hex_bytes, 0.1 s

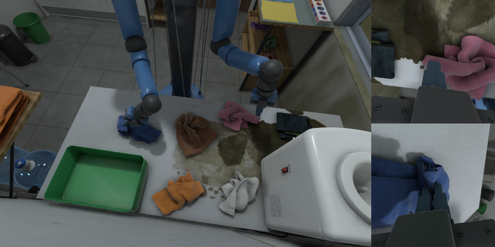R -265 740 378, -65 76 1, -76 -65 1, 8. L 348 667 402, 15 97 -20, -93 20 29, 0. Base. Camera 1540, 2 89 46, 100 -2 0

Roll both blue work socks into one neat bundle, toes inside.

8037D08057E47EA80FFFC800800800800800800FFE800800800
